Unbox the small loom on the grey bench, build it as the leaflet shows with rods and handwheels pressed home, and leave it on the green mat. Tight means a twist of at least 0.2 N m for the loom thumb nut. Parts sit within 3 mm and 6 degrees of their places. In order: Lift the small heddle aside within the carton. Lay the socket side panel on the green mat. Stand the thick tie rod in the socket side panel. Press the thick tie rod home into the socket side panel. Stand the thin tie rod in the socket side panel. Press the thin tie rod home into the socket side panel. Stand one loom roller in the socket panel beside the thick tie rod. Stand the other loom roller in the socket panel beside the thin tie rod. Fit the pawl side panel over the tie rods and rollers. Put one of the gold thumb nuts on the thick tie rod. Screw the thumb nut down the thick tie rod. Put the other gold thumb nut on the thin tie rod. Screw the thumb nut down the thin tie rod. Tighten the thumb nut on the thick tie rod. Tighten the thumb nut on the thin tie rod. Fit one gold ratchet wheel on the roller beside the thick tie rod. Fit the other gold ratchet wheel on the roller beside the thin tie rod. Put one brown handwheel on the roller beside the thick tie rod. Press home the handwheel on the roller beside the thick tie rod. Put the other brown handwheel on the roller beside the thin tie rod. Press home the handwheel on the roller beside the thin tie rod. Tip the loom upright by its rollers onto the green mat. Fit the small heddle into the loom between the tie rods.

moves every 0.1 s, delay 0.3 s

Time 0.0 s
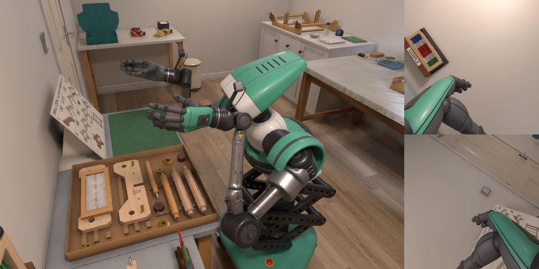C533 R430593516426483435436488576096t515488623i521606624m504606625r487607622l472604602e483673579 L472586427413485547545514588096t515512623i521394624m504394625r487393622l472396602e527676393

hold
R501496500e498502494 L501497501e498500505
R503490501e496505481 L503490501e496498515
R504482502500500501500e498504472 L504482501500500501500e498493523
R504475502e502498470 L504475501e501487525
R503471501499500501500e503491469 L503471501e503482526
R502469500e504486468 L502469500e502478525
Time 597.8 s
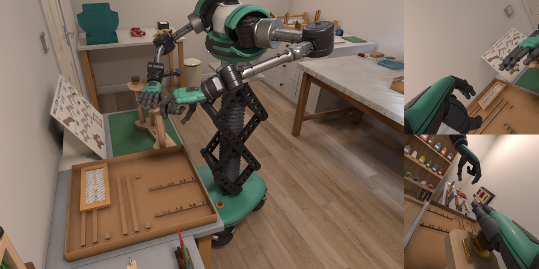C533 R452635501502589454496454411030t555604574i527644597m504654601r483645598l460624585e449600628 L477610447461592501592539499045t515483625i524423626m506423626r490460566l479461559e591557480

R499508501t500501500
R499510500
R498512500t501499500
R498514501
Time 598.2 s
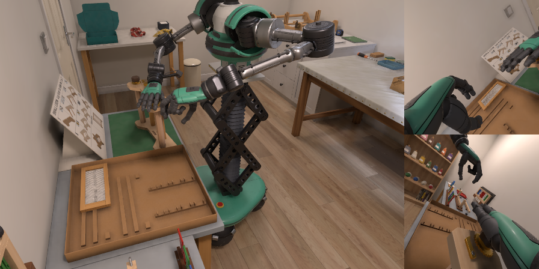C533 R452636501502589454496454411029t555604574i527644597m504654601r483645598l460624585e449600628 L477610447461592501592539499045t515483625i524423626m506423626r490460566l479461559e591557480

R498515501t501500500
R498517501t499500500
R498513499t499500500
R498514500
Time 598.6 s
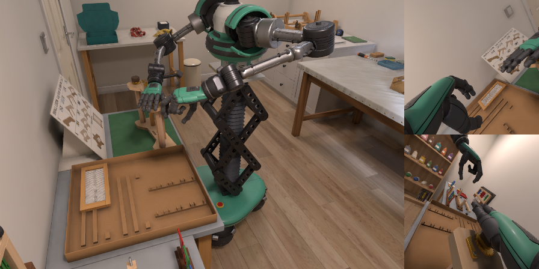C533 R452637501502589454496455411030t556604574i527644597m504654601r483645598l460624585e450601628 L477609448461592501592539499045t515483625i524423626m506423626r490460566l479461559e591557480

R497515500t499501500
R497512500t498501500
R497510500t499501500
R497508500
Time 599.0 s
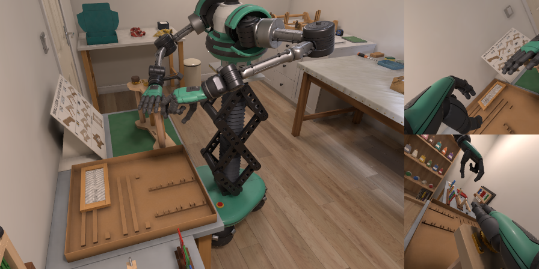C533 R453638501502588453496453412030t556603574i527644597m504654601r483645598l460624585e450602628 L477609448461592501592539499045t515483625i524423626m506423626r490460566l479461559e591557480

R497505501
R498503501
R498501500
R498499500
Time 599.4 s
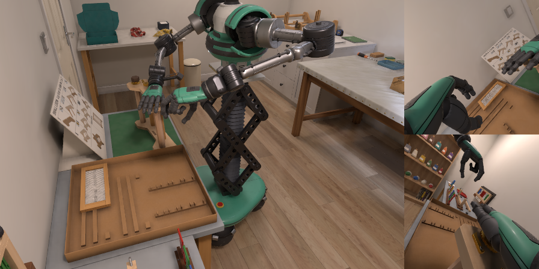C533 R452638501502589454496454411030t557603574i527644597m504654601r483645598l460624585e450602628 L477610447461592501592539499045t515483625i524423626m506423626r490460566l479461559e591557480

R498497500
R499495500
R500493500e496493500
R500493501
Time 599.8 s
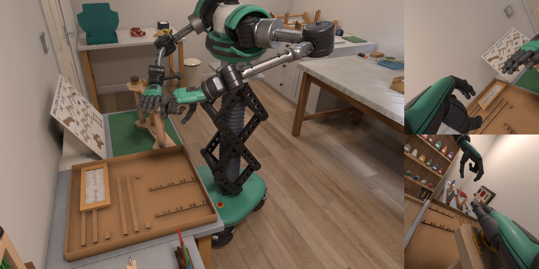C533 R452638501502589454496454411030t557604574i527644597m504654601r483645598l460624585e450602628 L477610447461592501592539499045t515483625i524423626m506423626r490460566l479461559e591557480

R499493501
R500493500t501500500
R501493499
R501495500t499500500
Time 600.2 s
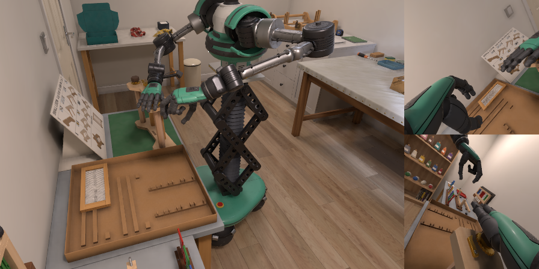C533 R452636501502589454496454411030t556604574i527644597m504654601r483645598l460624585e449600629 L477610447461592501592539499045t515483625i524423626m506423626r490460566l479461559e591557480

Rt497501500
Rt496501500
Rt499500500
Rt502499500
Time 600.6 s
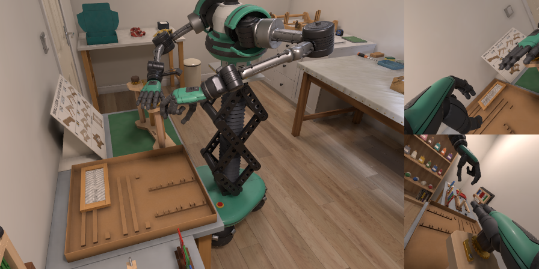C533 R452633501502589454496454411030t557604574i527644597m504654601r483645598l460624585e448599629 L477610447461592501592539499045t515483625i524423626m506423626r490460566l479461559e591557480

R500493500
R500483500500501499500t501500500
R498470506498502496500
R495462514497503493500
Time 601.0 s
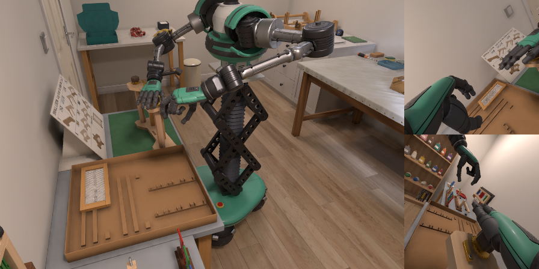C533 R452633501502589454496454411030t555604574i527644597m504654601r483645598l460624585e448598629 L477610447461592501592539499045t515483625i524423626m506423626r490460566l479461559e591557480

R492457523496504490500
R491455527495505488500
R490455530494506487500
R490456531495506487500
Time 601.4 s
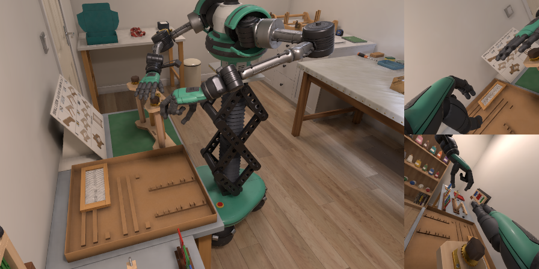C533 R451620504507587451490452413030t556604574i527644597m504654601r483645598l460624585e446596634 L477610447461592501592539499045t515483625i524423626m506423626r490460566l479461559e591557480

R490460534495506487500e497491535
R488465539495505487500
R486475545494505487500
R485485550494506487500
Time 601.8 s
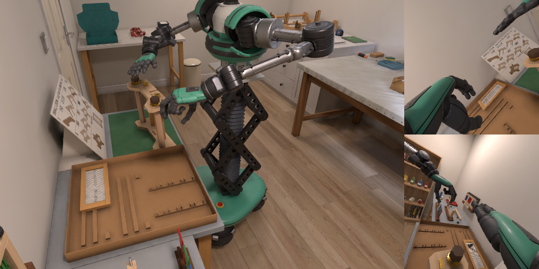C533 R447602516517581444474448418030t556604574i527644597m504654601r483645598l460624585e444593648 L477610447461592501592539499045t515483625i524423626m506423626r490460566l479461559e591557480

R484495553495506487500
R484502553495505486500
R484508553495505486500
R484514552494505487500
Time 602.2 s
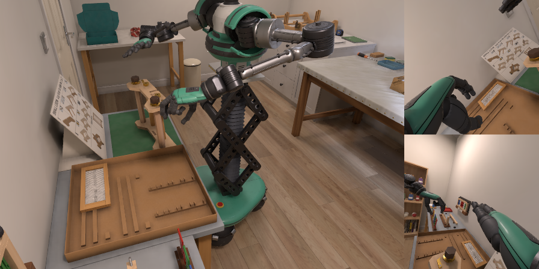C533 R442593535525572435458448426030t556604574i527644597m504654601r483645598l460624585e448592668 L477610447461592502592539499045t515483625i524423626m506423626r490460566l479461559e591557480

R485518549495505488500
R486520545495505488500
R489518537496504490500 L500500500
R491515528497503493500
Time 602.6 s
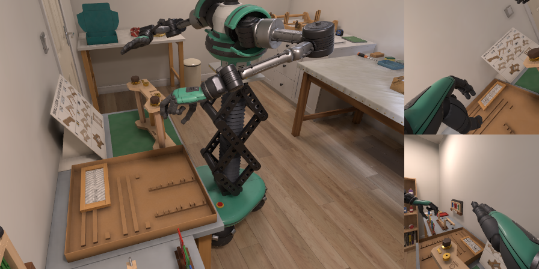C533 R436596556532561428444451433030t556604574i527644597m504654601r483645598l460624585e460592688 L477610447461592501592539499045t515483625i524423626m506423626r490460566l479461559e591557480

R494510517
hold
R499501501500500499500
hold
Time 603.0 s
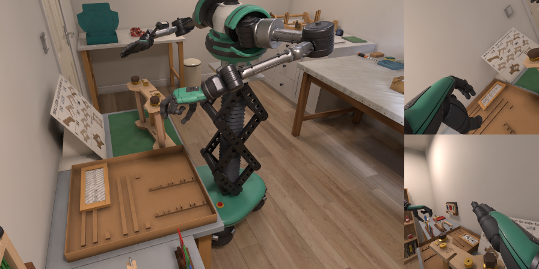C533 R432602570535553423435455439030t556604574i527644597m504654601r483645598l460624585e469594696 L477610447461592501592539499045t515483625i524423626m506423626r490460566l479461559e591557480

hold
Rt504497502i500498503m500499501
Rt520478514i498489512m500492508r500497503
Rt520449532i496479519m500481516r502488511l502497504
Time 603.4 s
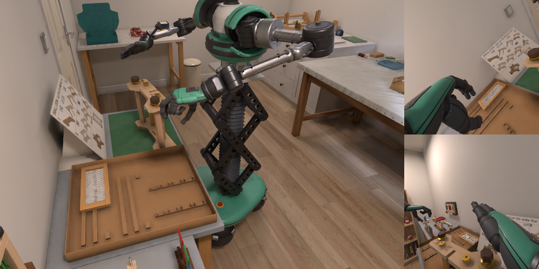C533 R432602570536553423434456439030t556604574i527644597m504654601r483645598l460624585e470594696 L477610447461592501592539499045t515483625i524423626m506423626r490460566l479461559e591557480

Rt495423544i495471521m500467519r503480516l506493509
Rt451412536m500466515r504471518l509486514
R500500500t447434517i498483508m500477507r503482510l509485513
Rt460462501m500487502r502484507l506490508
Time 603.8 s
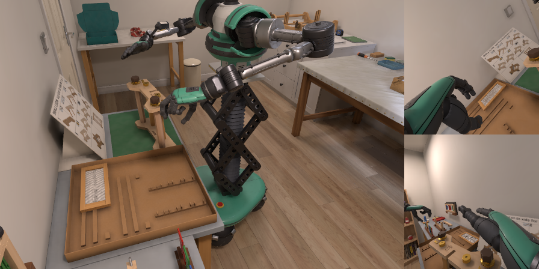C533 R432602571536553423434456439057t575556606i523623616m504633618r484633609l463620589e470594696 L477610447461592501592539499045t515483625i524423626m506423626r490460566l479461559e591557480

Rt481485497
Rt492494498r500494502l501499501
Rt497498499
Rt499499500
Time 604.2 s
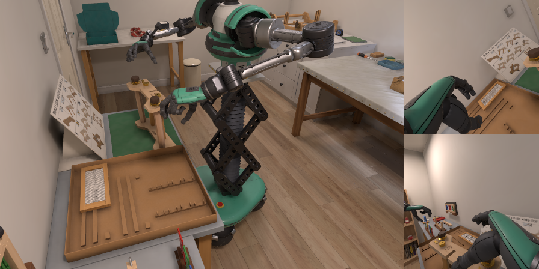C533 R432602571536553423434455439096t519490624i521606624m504607625r488609621l471605602e470594696 L477610447461592501592539499045t515483625i524423626m506423626r490460566l479461559e591557480

hold
Lt500504501i500494501m500498500r500501502
Lt500514501i499485502m500489501r500503515l501502509
Lt500523500i498476500m499479501r498485544l500497531
Lt500524497i498479497m498475499r496447552l496470546
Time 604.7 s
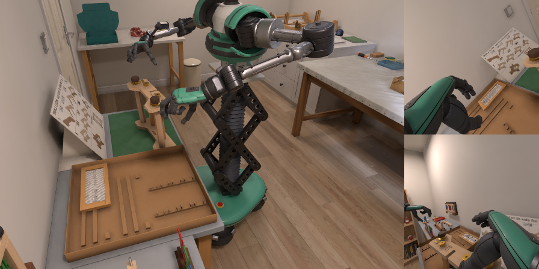C533 R432602570536553423434456439096t515487623i521606624m504607625r487607622l472605602e470594696 L477610447461592501592539499047t515484625i524422626m506423626r490460566l479461559e591557480

Li498488497m498482498r497433534l491443534
Lt500507498r500458511l493442510
Lr501482499l497465495
Lr500492499l500486494
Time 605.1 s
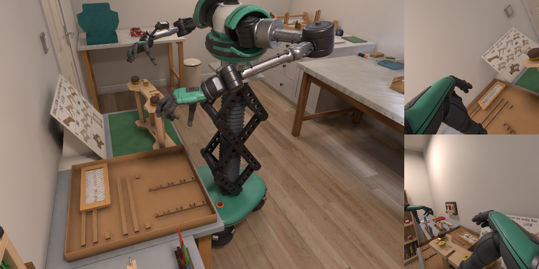C533 R432602570536553423434456439096t515487623i521606624m504607625r487607622l472605602e470594696 L477610447461592501592539499096t515510624i521398626m504396626r487415623l474432609e591557480

Ll501495497
hold
hold
hold
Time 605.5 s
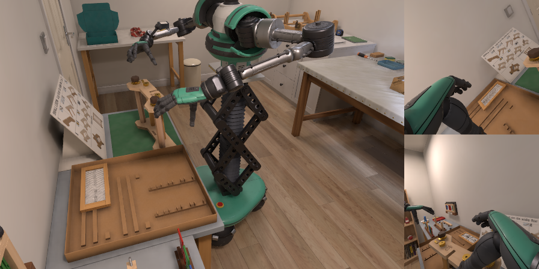C533 R432602570536553423434456439096t515487623i521606624m504607625r487607622l472605602e470594696 L477610447461592501592539499096t515513623i521395624m504394625r487394622l472397603e591557480

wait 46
L498499501
L495498502500502499500
L489496504501504499500
L484495507501505498500e485496490
L479494509502506498500e481495488
L474494514503507498500e477499486
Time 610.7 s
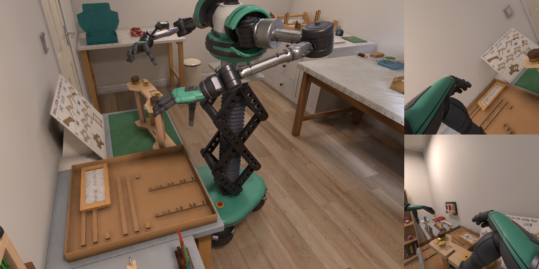C533 R432602571536553423434455439096t515487623i521606624m504607625r487607622l472605602e470594696 L475609448462592503592538497096t515513623i521395624m504394625r487393622l472398603e589557479

L469493518504508498500e474503485
L466493522506509497500e470506484
L465494525508509497500e466511484
L464494529510509498500e465514487
